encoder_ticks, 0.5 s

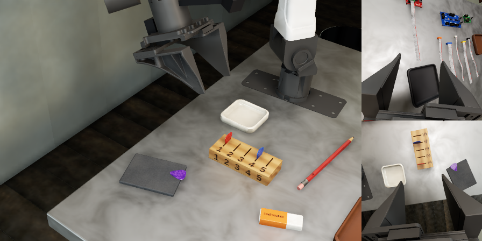R joints -42 4 108 82 67 47, 278 -365 833, 9 44 -90, 100 -5 8, 72. L joints -51 -7 135 57 41 109, 318 373 813, 55 -52 -65, -41 -85 33, 75. Camera 870 -51 1275, -66 -42 -62, -55 84 2
1575,2089,3278,2980,2812,2585,72,1464,1970,3585,2695,2513,3286,75

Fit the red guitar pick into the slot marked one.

1577,2083,3274,2986,2816,2589,72,1464,1970,3585,2695,2513,3286,75
